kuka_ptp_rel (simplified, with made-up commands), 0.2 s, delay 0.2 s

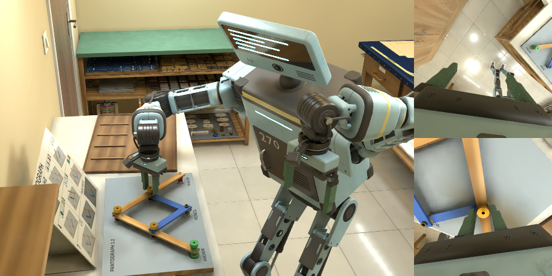R joints 91 45 -70 106 77 -99 40, 483 -228 71, 0 0 -100, 29 -96 0, 33. L joints 1 132 34 85 128 -99 18, 452 418 389, 0 0 -100, 0 -100 0, 110. Torso joints 445. Base. Camera 1245 1063 1067, -54 -70 -47, -79 61 1

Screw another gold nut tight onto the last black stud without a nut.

R: PTP_REL {A1 1.81, A2 0.46, A3 -2.22, A4 0.14, A5 0.98, A6 1.34, A7 -23.78}
L: PTP_REL {A1 0.08, A2 0.01, A3 0.02, A4 -0.04, A5 0.01, A6 -0.07, A7 -0.01}
